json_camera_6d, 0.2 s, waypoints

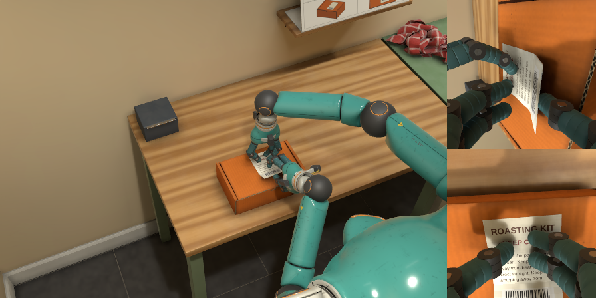R 123 24 1631, 1 64 77, 93 -29 23, 13, tips 0 -16 145, 12 14 146, -12 14 146. L 154 62 1574, -38 -17 91, 24 93 27, 23, tips 0 23 146, 12 -17 146, -12 -17 147. Base. Camera 1364, -2 -64 -77
{"right": {"position": [0.123, 0.024, 1.631], "rotation": [-0.370, -0.711, 0.598, 0.929, -0.290, 0.230], "gripper": 0.013, "thumb": [0.000, -0.016, 0.145], "index": [0.012, 0.014, 0.146], "middle": [-0.012, 0.014, 0.146]}, "left": {"position": [0.154, 0.062, 1.574], "rotation": [0.892, -0.321, 0.317, 0.237, 0.932, 0.275], "gripper": 0.023, "thumb": [0.000, 0.023, 0.146], "index": [0.012, -0.017, 0.146], "middle": [-0.012, -0.017, 0.147]}, "base": [0.000, 0.000, 0.000]}

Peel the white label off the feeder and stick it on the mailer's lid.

{"right": {"position": [0.123, 0.030, 1.638], "rotation": [-0.373, -0.707, 0.601, 0.928, -0.290, 0.235], "gripper": 0.017, "thumb": [0.000, -0.016, 0.146], "index": [0.012, 0.016, 0.147], "middle": [-0.012, 0.018, 0.148]}, "left": {"position": [0.155, 0.066, 1.570], "rotation": [0.892, -0.322, 0.317, 0.231, 0.928, 0.293], "gripper": 0.026, "thumb": [0.000, 0.024, 0.145], "index": [0.012, -0.019, 0.147], "middle": [-0.012, -0.018, 0.147]}, "base": [0.000, 0.000, 0.000]}
